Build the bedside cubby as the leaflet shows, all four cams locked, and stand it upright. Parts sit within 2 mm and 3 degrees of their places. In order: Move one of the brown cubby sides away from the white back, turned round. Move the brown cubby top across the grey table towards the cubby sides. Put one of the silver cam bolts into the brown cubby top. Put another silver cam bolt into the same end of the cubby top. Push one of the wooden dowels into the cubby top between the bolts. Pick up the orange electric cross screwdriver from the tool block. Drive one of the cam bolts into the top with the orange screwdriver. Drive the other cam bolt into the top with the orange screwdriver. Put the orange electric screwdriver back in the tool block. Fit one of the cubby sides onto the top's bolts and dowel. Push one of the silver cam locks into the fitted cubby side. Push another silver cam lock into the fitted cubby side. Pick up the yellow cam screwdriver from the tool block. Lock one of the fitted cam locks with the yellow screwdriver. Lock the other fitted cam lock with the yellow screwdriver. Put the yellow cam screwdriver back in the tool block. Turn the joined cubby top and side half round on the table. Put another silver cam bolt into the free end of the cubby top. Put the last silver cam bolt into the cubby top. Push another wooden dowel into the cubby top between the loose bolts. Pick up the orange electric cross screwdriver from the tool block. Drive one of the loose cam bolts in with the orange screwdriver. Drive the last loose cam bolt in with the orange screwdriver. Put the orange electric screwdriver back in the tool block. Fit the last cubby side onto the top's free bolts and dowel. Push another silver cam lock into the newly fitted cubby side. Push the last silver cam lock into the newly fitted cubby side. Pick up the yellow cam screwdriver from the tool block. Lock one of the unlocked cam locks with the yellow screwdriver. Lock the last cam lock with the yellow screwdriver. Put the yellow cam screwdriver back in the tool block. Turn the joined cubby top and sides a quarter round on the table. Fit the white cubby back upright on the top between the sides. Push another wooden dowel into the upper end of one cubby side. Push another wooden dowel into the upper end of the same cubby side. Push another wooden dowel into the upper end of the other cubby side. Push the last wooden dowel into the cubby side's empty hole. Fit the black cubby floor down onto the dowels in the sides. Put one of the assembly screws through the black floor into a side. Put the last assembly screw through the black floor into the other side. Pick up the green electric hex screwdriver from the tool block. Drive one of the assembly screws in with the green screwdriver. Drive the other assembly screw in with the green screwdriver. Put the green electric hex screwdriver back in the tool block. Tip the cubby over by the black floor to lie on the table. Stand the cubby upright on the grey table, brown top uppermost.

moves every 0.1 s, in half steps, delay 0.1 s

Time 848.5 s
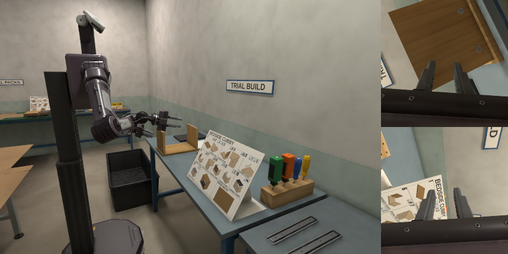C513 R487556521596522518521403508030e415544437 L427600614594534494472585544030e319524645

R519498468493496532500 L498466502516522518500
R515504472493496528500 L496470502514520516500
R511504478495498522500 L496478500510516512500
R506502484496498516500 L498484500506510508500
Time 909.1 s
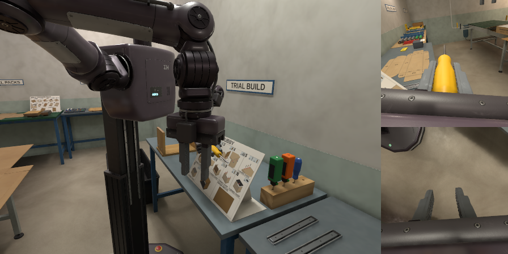C513 R494545341500600500584500445036e421463335 L524567426520503402404521481027e541517542

B519491431
B517491436
B516492441
B514493448
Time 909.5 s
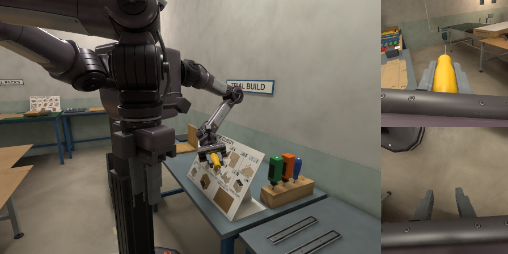C513 R473545325500600500571500430036e400463334 L519567402500503400402521501027e559517512

B512495456
B510496464
B508497472
B506497481
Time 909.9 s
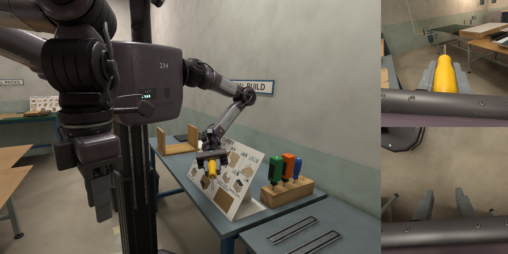C513 R460546318500600500563500422036e390463335 L515567390489504401403521512027e566517497

B503498490
hold
hold
hold
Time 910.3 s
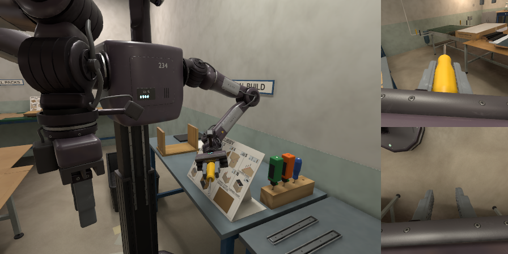C513 R457546316500600500561500421036e386463335 L513567387486504401403521514027e568517491

hold
hold
hold
hold
